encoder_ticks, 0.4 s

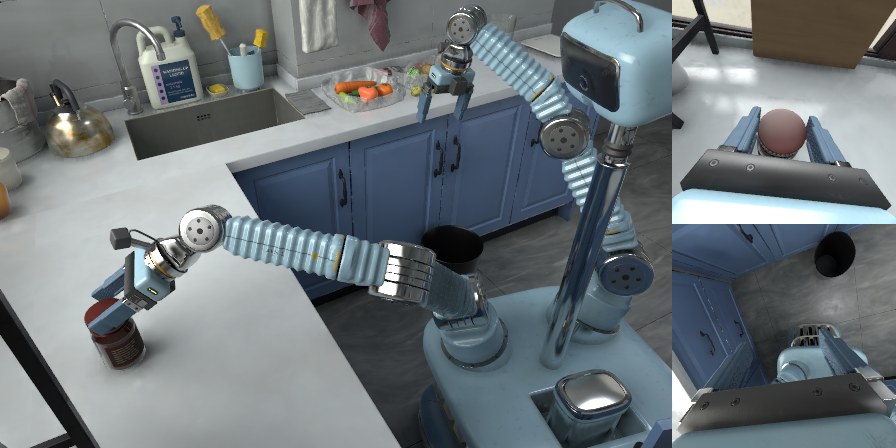R joints -56 42 -8 30 -10 112 -140, 414 120 162, 15 13 -98, 11 -99 -12, 94. L joints -21 -30 -70 66 -73 49 -144, 1 876 120, -6 86 -50, 100 8 0, 63. Torso joints 247. Camera -644 609 695, 79 -16 -60, -23 -97 -5
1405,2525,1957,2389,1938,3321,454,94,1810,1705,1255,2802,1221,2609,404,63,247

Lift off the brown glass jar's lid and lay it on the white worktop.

1405,2526,1957,2388,1938,3321,454,94,1780,1714,1253,2743,1239,2644,365,53,247
